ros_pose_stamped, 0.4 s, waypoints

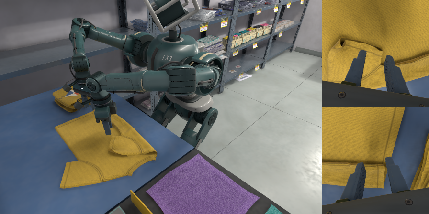R 423 -138 862, -1 -1 -100, 37 -93 1, 33. L 449 68 865, -3 3 -100, -61 -79 -1, 30. Base. Camera 744 698 1416, -56 -61 -56, -74 68 0
right_pose: {position: {x: 0.4225, y: -0.1384, z: 0.8621}, orientation: {x: 0.982, y: 0.189, z: -0.005, w: 0.004}}
right_gripper: {position: 0.0333}
left_pose: {position: {x: 0.4491, y: 0.0683, z: 0.8654}, orientation: {x: -0.947, y: 0.321, z: 0.020, w: 0.011}}
left_gripper: {position: 0.0305}
base: {forward: 0.0000, left: 0.0000, turn_left: 0.000}

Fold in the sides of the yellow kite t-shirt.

right_pose: {position: {x: 0.4529, y: -0.1432, z: 0.8647}, orientation: {x: 0.953, y: 0.304, z: -0.004, w: 0.004}}
right_gripper: {position: 0.0303}
left_pose: {position: {x: 0.4946, y: 0.0837, z: 0.8685}, orientation: {x: -0.885, y: 0.464, z: 0.029, w: 0.018}}
base: {forward: -0.0002, left: 0.0002, turn_left: 0.000}
